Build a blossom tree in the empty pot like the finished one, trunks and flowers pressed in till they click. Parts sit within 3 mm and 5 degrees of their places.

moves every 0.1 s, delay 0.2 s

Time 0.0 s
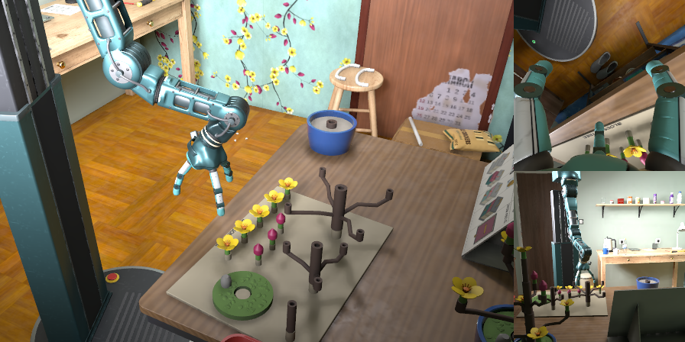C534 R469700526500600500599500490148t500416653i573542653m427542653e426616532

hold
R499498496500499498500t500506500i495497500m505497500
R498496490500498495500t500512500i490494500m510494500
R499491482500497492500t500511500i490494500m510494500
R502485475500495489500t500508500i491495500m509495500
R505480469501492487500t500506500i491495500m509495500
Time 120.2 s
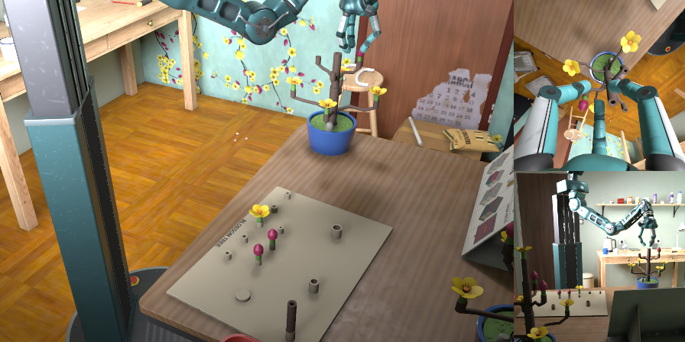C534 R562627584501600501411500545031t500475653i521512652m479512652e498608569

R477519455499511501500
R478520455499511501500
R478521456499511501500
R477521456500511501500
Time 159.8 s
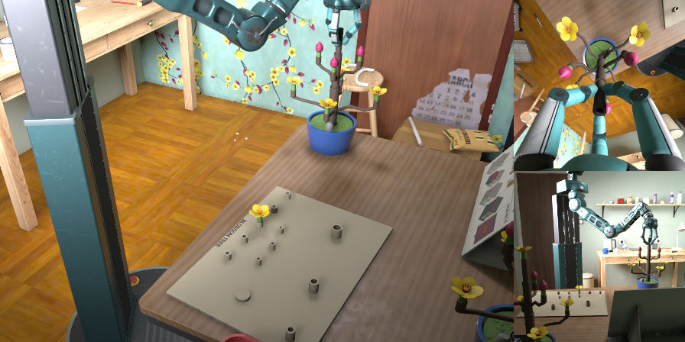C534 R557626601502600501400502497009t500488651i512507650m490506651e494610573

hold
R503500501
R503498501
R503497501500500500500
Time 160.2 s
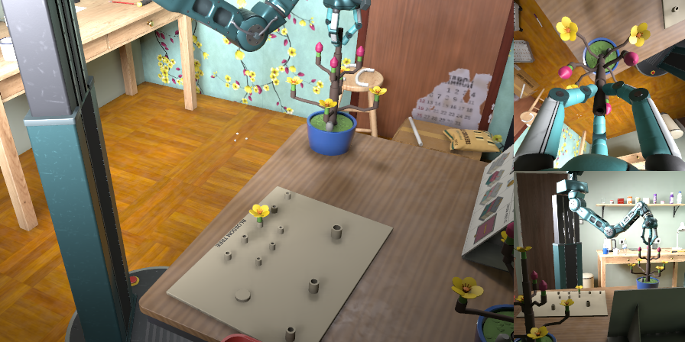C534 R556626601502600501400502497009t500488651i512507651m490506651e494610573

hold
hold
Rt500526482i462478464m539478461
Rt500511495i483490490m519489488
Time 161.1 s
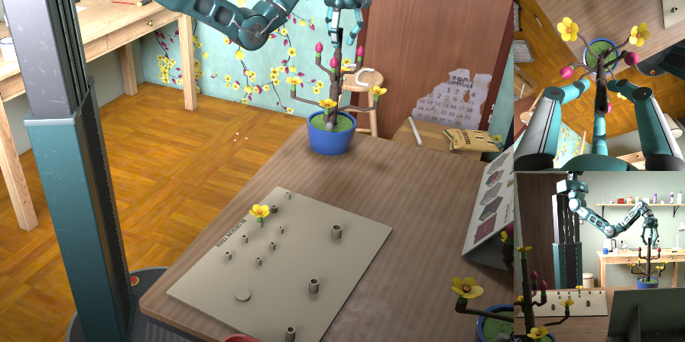C534 R557625601502600501400502497082t500446659i543525659m462522659e494609574

Rt500489496m490506496
Rt500495499
Rt500498500
Rt500498500
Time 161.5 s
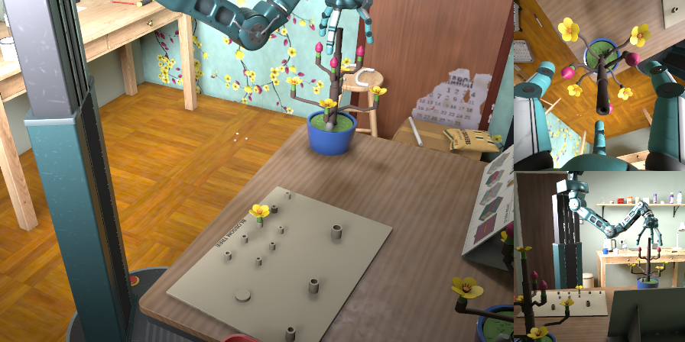C534 R557625601502600501400502497148t500416653i572542653m428541653e494609574

Rt500500499
R500496500t500508500i495497500m505497500
R499490500t500513500i491495500m510494500
R498488496500501500500t500512500i490494500m510494500
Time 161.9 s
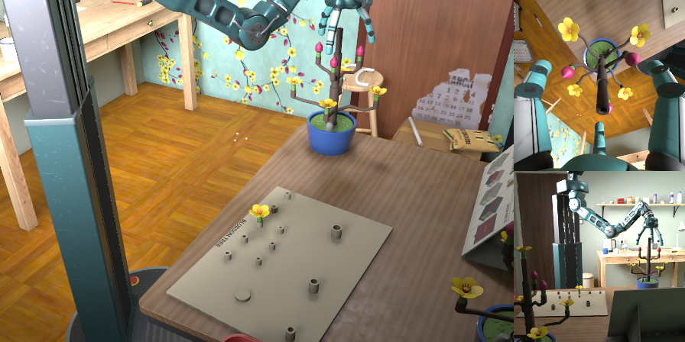C534 R557625601502600501400502497148t500418652i571541653m429541653e494609574

R495492490500503500500t500508500i491495500m510494500
R489500480500507500500t500505500i491495500m510494500
R484508470500510501500t500504500i491495500m510494500
R480515463500512501500t500505500i491495500m510494500
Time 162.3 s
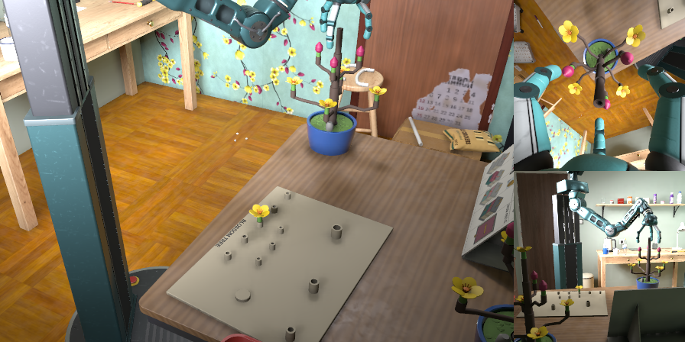C534 R555621598502600501400502501122t500430653i560535653m441534653e494610573

R477520459500513501500t500507500i491495500m510494500
R476522457500514501500t500508500i490494500m510494500
R477523457499514501500t500509500i490494500m510494500
R477525457499515501500t500509500i490494498m510494494
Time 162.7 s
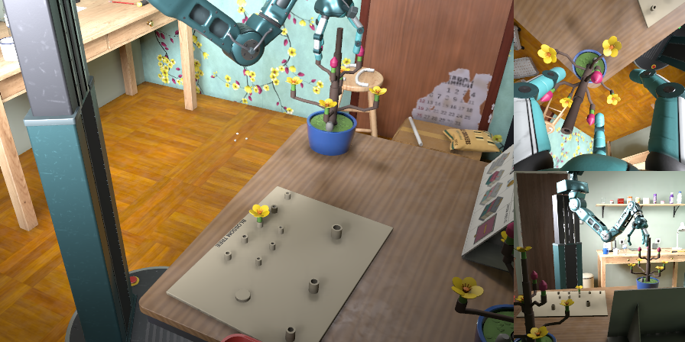C534 R546628582501600501402501519098t500438653i549528653m453527653e487621563

R477525457499515501500t500508500i490494493m510494490
R477525457500514501500t500508500i490494488m505497493
R477526458500514501500t500510497i495497493m504498493
R477526458499514500500t500512492i497498494
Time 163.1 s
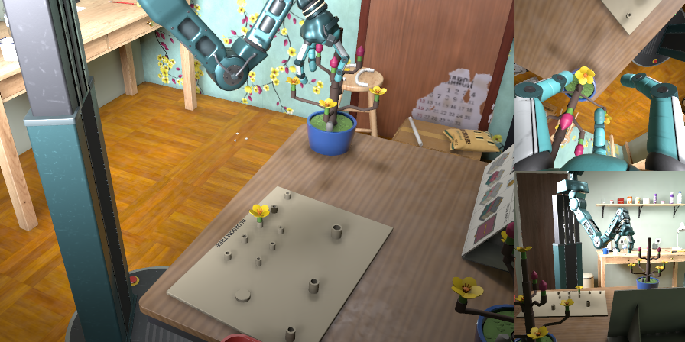C534 R535640561501600501410500543068t500450653i533519646m467519644e477632553

R477526458499515500500t500512488
R477526458500515501500t500508497i495497497m505497498
R477527458500514501500t500513498i484491491m517490491
R478527459499514500500t500499500i501500500m499500500
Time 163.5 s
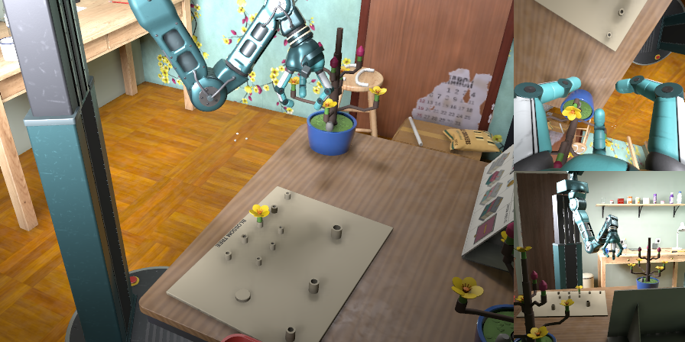C534 R526651544501600501420500560054t500464643i530517640m470517640e463640543

R478528459499514500500t500502493i501500500m499501500
R478528460499514500500t500495497i509505504m491505504
R478529460499515500500t500498498
R479531461500515500500
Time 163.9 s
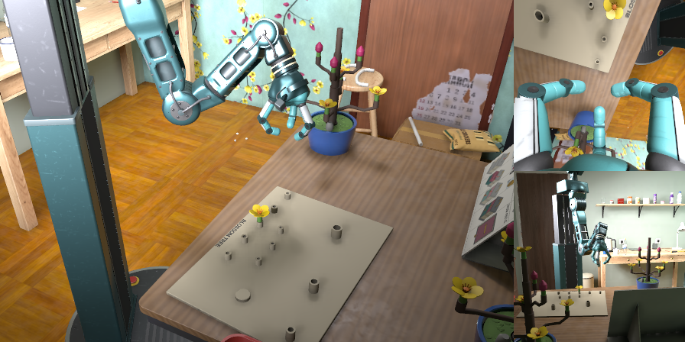C534 R514664524501600501436500577045t500468640i527515638m474515639e449644538

R479533462500514500500t500499500
R481534465499514500500
R483534470499513500500
R487531477499511500500
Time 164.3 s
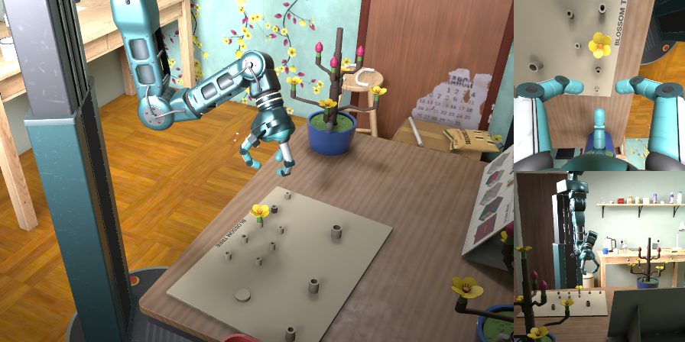C534 R505678508501600501455499589052t500465640i530517640m470517640e438645537

R493525486499508500500
R497517494499505500500
R499509498
R500504500
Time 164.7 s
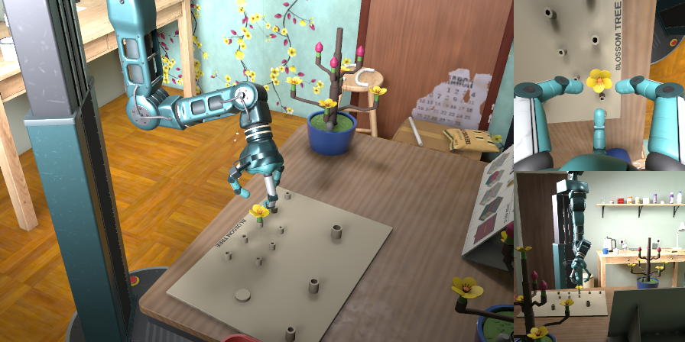C534 R502690501501600501467500594053t500465640i530517640m470517640e434645538

hold
hold
hold
hold
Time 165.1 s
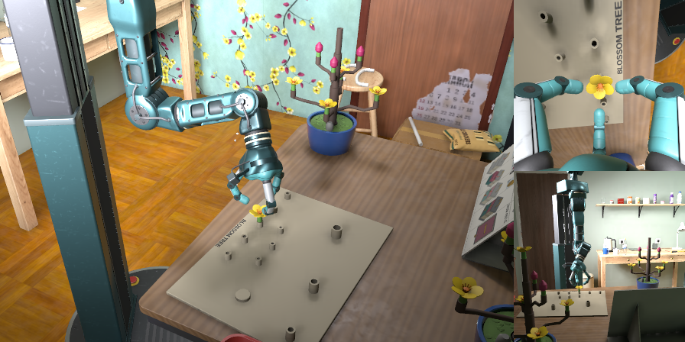C534 R501691501501600500467500594053t500465640i530517640m470517640e434645538

hold
R499508501
R498515501
R499519501
R500520500t500503497i498499496m502499496
R500518500t500506497i496498497m504498497
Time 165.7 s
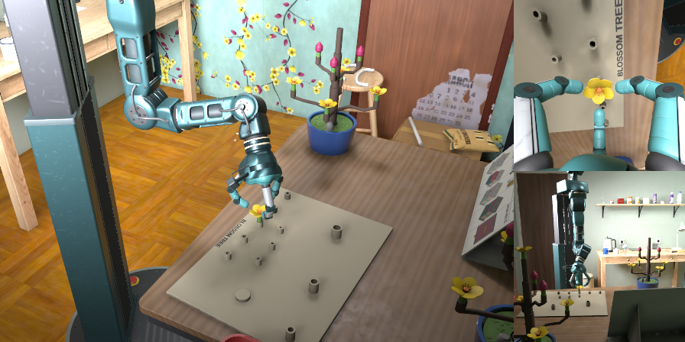C534 R501696501501600500467500594053t500465640i530517640m470517640e433645538

R499514500t500505497i496498497
R499509500t500502499i496498499m503498499
R500505500i495497500m505497500
Rt500501500m505497500
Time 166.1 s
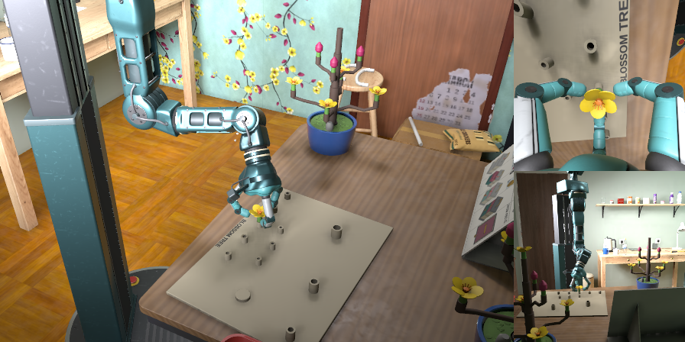C534 R501702501501600500467500594042t500470637i525515636m475515637e432645538

Ri496498500m505497500
Rt500506500i495497500m505497500
Rm505497500
Rt500504500i495497500m505497500
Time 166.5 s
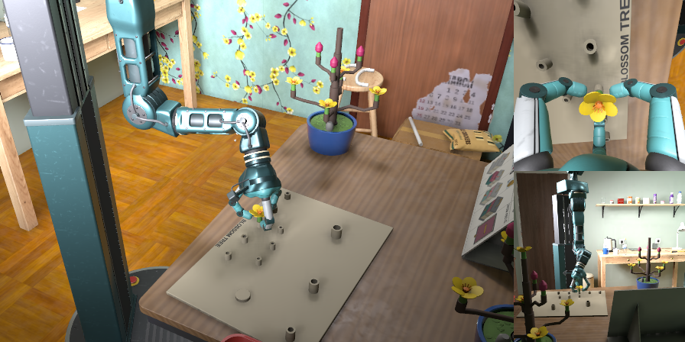C534 R501703501501600500467500594033t500473637i521512637m480512637e432645538

Rt500504500i495497500m505497500
Rt500504500i495497500m505497500
Rt500504500i495497500m505497500
Rt500504500i495497500m505497500
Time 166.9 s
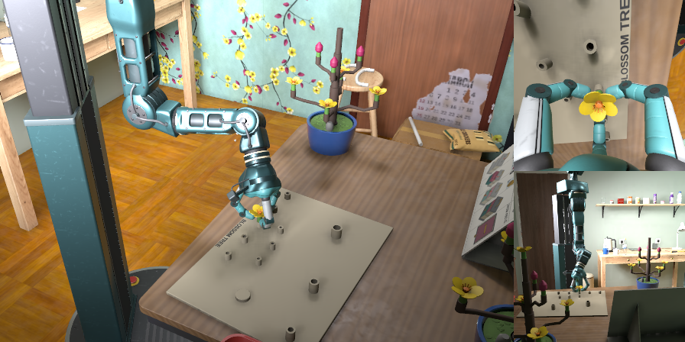C534 R501703501501600500467500594020t500479637i515509637m486508637e432645538

Rt500505500i495497500m505497500
Rt500505499i495497499m505497499
Rt500505500i500500499m500500499
Rt500502499i496498497m504498497
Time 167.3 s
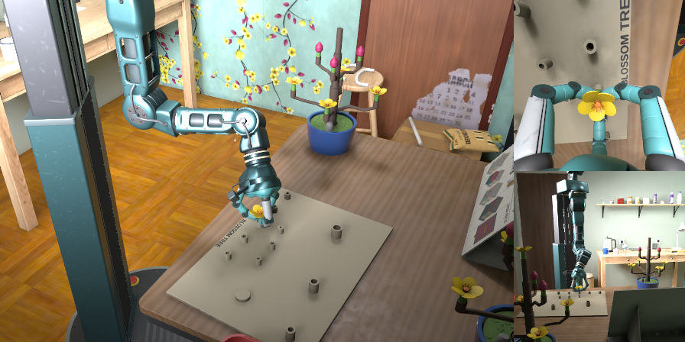C534 R501703501501600500467500594009t500484637i510506638m491505638e432645538

Rt500505496i491495493m509495493
Rt500508493i486492489m514492488
Rt500509493i486492489m514492488
R500499500
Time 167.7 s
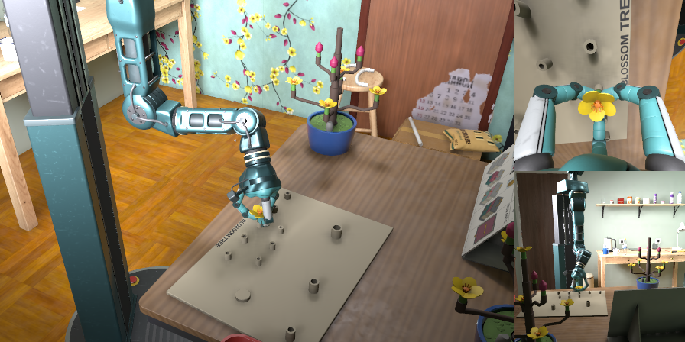C534 R501703501501600500467500594007t500486636i510506636m491505637e432645538

R500494500
R500488500
R500481500t500508495
R500474501500499500500
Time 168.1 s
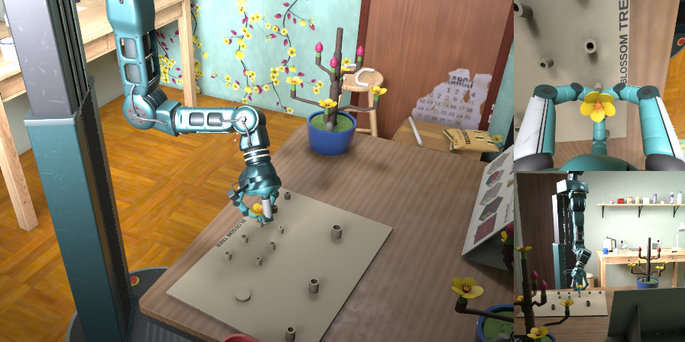C534 R501699501501600500467500594007t500486635i510506636m491505636e432645538

R504466507500495500500
R509461516500490501500
R515462527500487501500
R519466534500486500500
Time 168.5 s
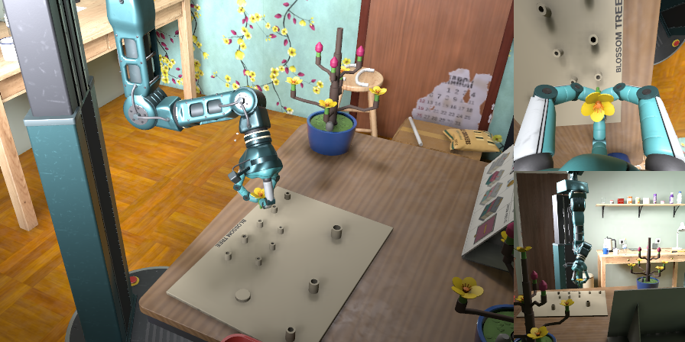C534 R504684506500600500458500591006t500486635i509505636m492505636e434645538

R521470539501486500500
R522472542501485500500
R523475543500485501500
R524476543500486500500
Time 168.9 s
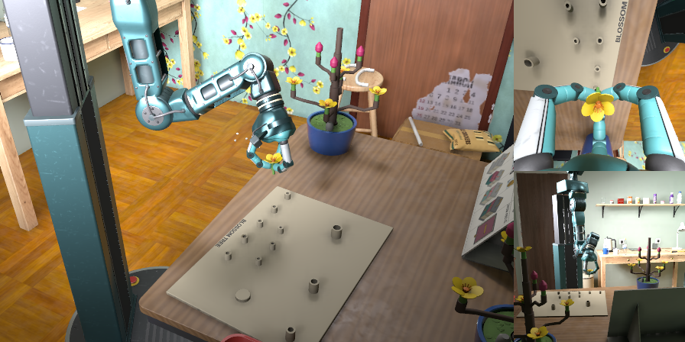C534 R512672521501600500441501581006t500486635i509505636m492505636e442645537

R523475542501486500500
R523474542501486500500
R522473541501486500500
R522471541501486500500i486493489m514493489
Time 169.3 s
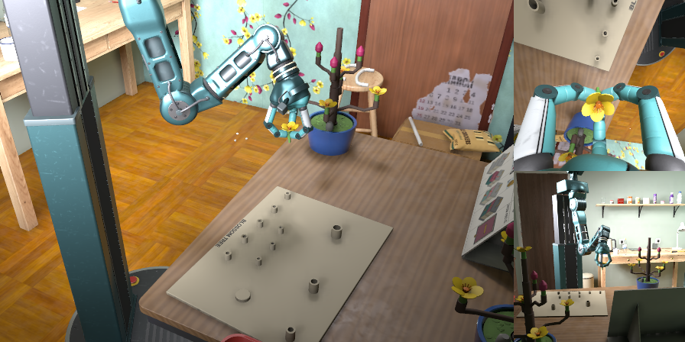C534 R522661539500600499425501566006t500486635i509505636m492505636e456642542

R521470540501486500500
R521469539500486500500t500507495i486493489m514493489
R521468538500486500500i486493489m514493489
R521466538501486500500i486493489m515493489
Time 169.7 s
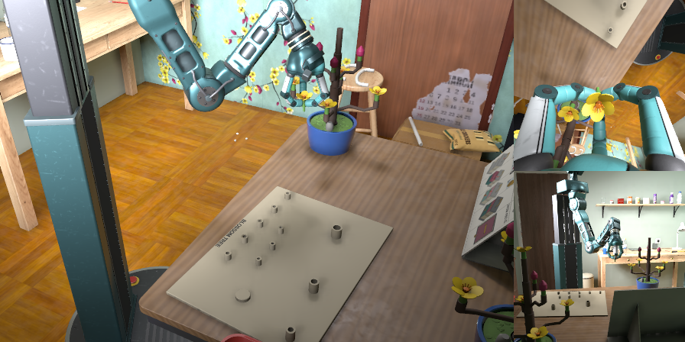C534 R531648557500600499413501549006t500486635i509505636m492505636e470636550

R520465537501486500500i486493488m515493488
R519465536500486500500i485493488m515493488
R519465536500485500500i486493489m514493489
R519464536501486500500i486493489m514494489
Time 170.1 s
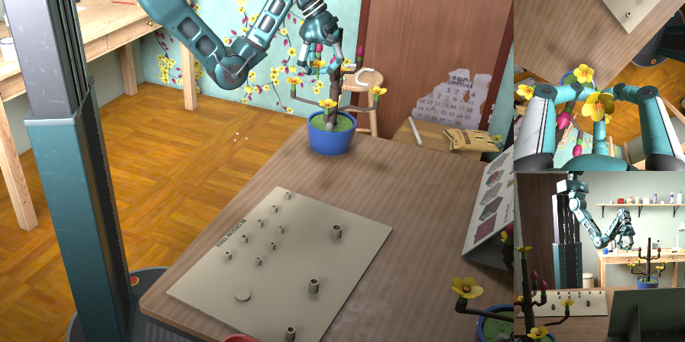C534 R540633573500600499404500529006t500486635i509505636m492505637e484625561

R519464536501486500500i486493489m514494489
R519465535501486499500i486493489m514494489
R519468534501487499500i486493489m514494489
R517472531500488500500i486493489m514494489
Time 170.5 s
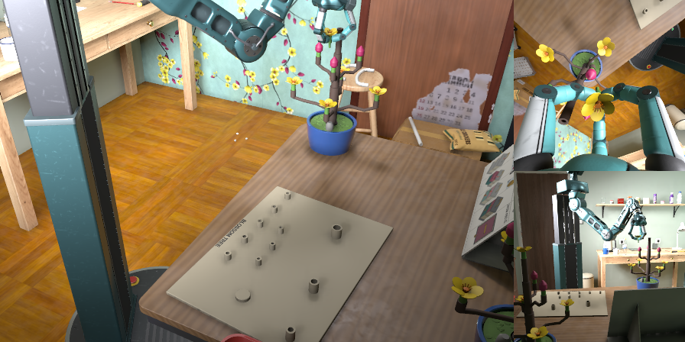C534 R550616591500600500400500505006t500486635i509505636m492505637e494611570

R513482525500491500500i486493489m514494489
R509492517501494499500i486494489m514494489
R505499508501497499500i485494489m514494489
R501501502i485494489m514494489
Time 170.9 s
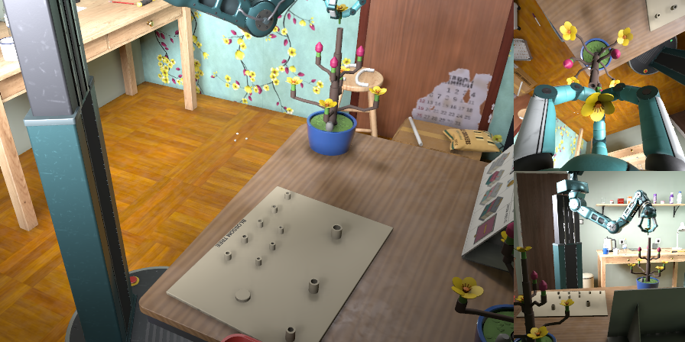C534 R555609600500600500400500493006t500486635i509505636m492505637e499600576

R500502500i485494489m514494489
Ri485494489m514494489
Ri485493489m514494489
Ri485493489m514494489
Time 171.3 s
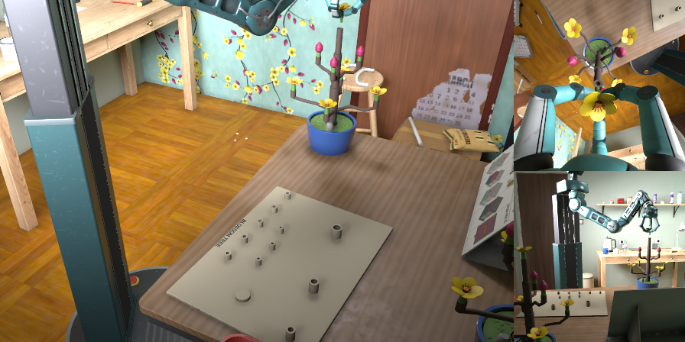C534 R555610601500600500400500493007t500485636i509505637m492505637e499600576

Ri485493488m514494489
Ri485493488m514494489
Ri485493488m514494489
Ri485493488m514494489
Ri485493488m514494489
R499502500i485493488m514494489
R498504500i485493488m514494489
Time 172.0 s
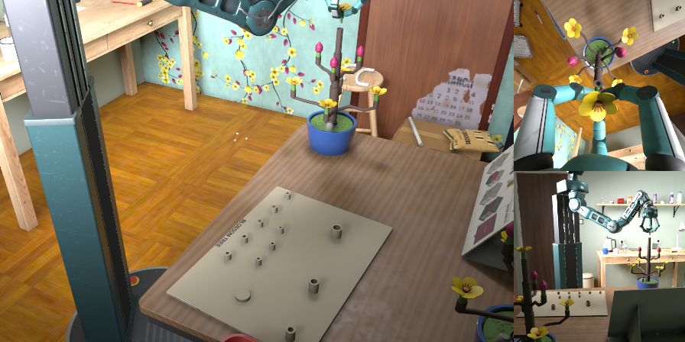C534 R555610601500600500400500493007t500485636i509505637m492505637e499601576

R498505500i485493488m514494489
R499505500i485493488m514494489
R500505500i485493488m514494489
R500505500i485493488m514494489
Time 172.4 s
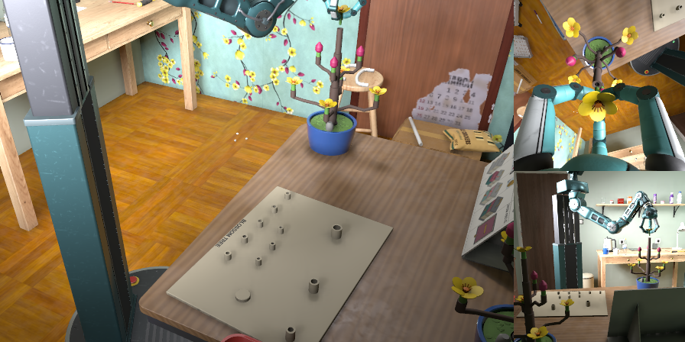C534 R554612601500600500400500493007t500485636i509505637m492505637e498602576

R500505500i485493488m514494489
R500505500i485493488m514494489
R500505499i485493488m514494489
R500505499i485493488m514494489
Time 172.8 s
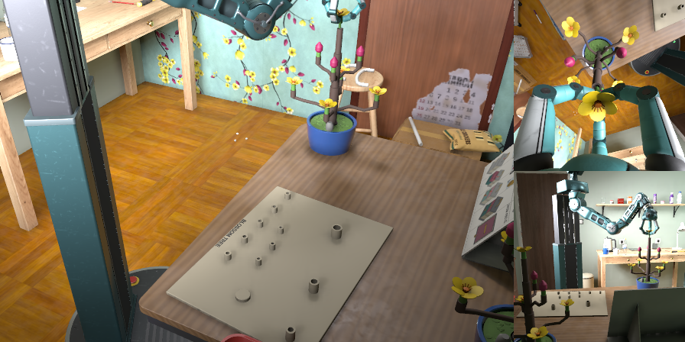C534 R555614601500600500400500493007t500484636i509505637m492505637e497604576

R500505500i485493488m514494489
R500505500i485493488m514494489
R499505500i485493488m514494489
R499505500i485493487m514494489
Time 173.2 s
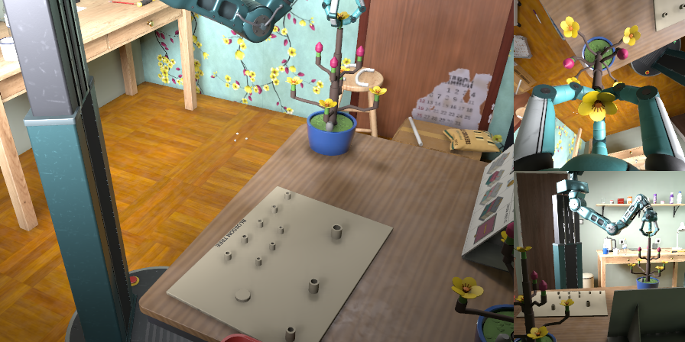C534 R555616601500600500400501493007t500484636i509505637m492505637e496605575

R499506500i485493488m514494489
R499507500i485493488m514494489
R499509500i486493488m514494489
R500500500i486493488m514494489
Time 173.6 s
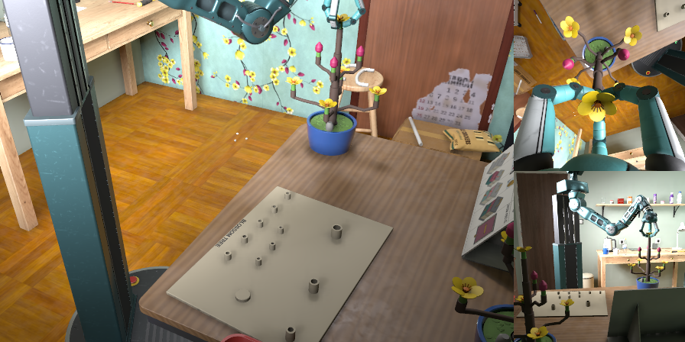C534 R555617601501600501400501493007t500484636i509505636m492505636e496606575

Ri486493489m514494490
Ri486493488m514494489
Ri486493488m514494489
Ri486493488m514494489
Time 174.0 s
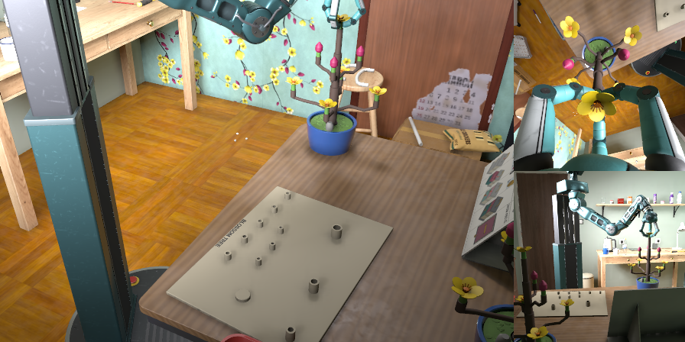C534 R555617601500600500400500493007t500484636i509505636m492505636e496605575

R499500500t500510494i486493488m514494489
R498499500i486493488m514494489
R498498500i486493488m514494489
Ri486493488m514494489
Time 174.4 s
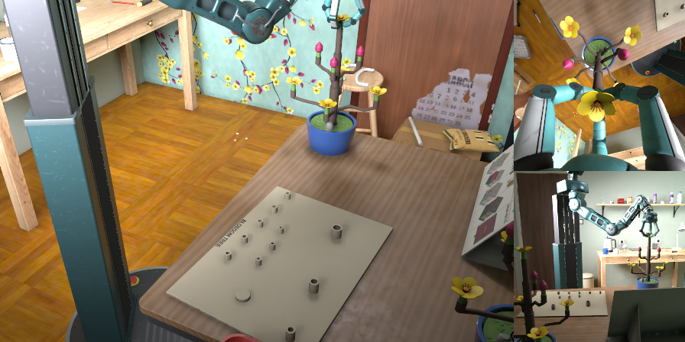C534 R555617601500600500400500493007t500484636i509505636m492505636e496605575

Ri486493488m514494489
Ri486493488m513494489
Ri486493488m513494489
R499497500m513494489
R499499500m513494489
Rm513494489
Rm513494490
Rm513494490
Rt500506496i491495493m508496494
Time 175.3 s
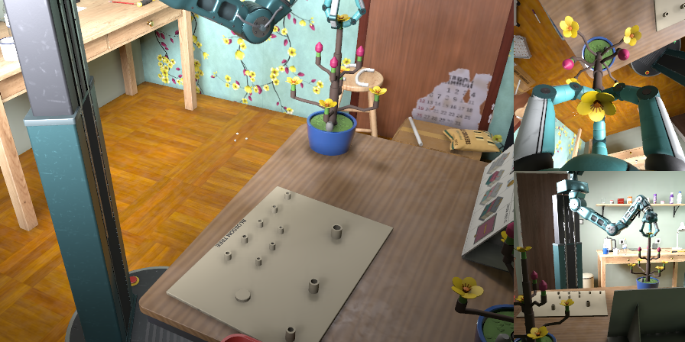C534 R555617601500600500400500493008t500484636i510505636m492505637e496605575

Rt500501499i498499499m502499499
Rt500499500i501500500m499500500
Rt500498500i501501500m499501500
Rt500498500i502501500m498501500
Rt500498500i503501500m497501500
Rt500493500i508505500m491505500
Rt500487501i512507500m486508500
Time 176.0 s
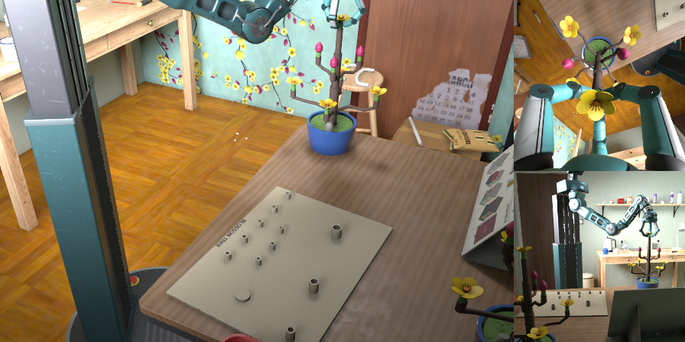C534 R555617601500600500400500493013t500480637i512507637m490506637e496605575

Rt500486503i515509501m484509501
Rt500489505i513507503m487508503
Rt500496503
Rt500499500
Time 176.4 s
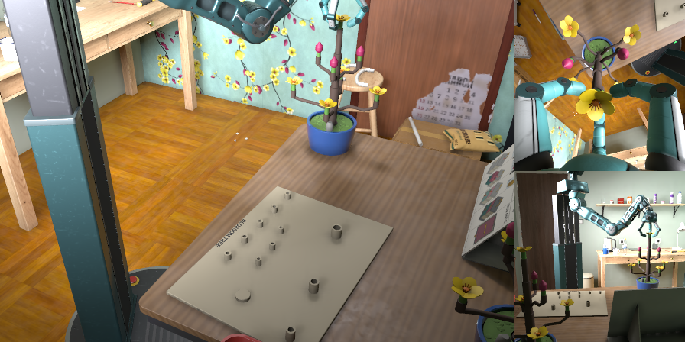C534 R555617601500600500400500493047t500465640i527515638m474515638e496605575

Rt500501499
Rt500501499
hold
hold
